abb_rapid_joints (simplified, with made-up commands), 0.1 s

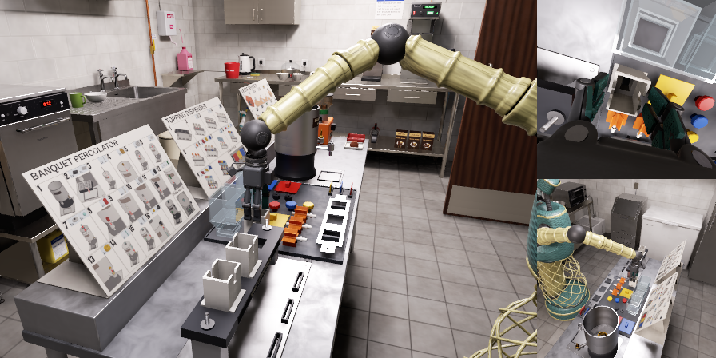R joints 116 19 39 79 -52 -58 43, 880 -127 112, 0 0 -100, -9 -100 0, 67. Torso joints 616. Base. Camera 642 829 614, 19 -91 -38, -98 -21 0
MoveAbsJ [115.9,18.5,39.1,79.4,-52.3,-58.5,43.4], v10, fine, tool0;
g_MoveTo 66.6;
Set_torso [615.8];
Set_base [0.0,0.0,0.0];

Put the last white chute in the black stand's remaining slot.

MoveAbsJ [115.2,18.2,38.5,79.5,-52.5,-57.3,43.6], v100, fine, tool0;
Set_base [0.1,0.0,0.0];
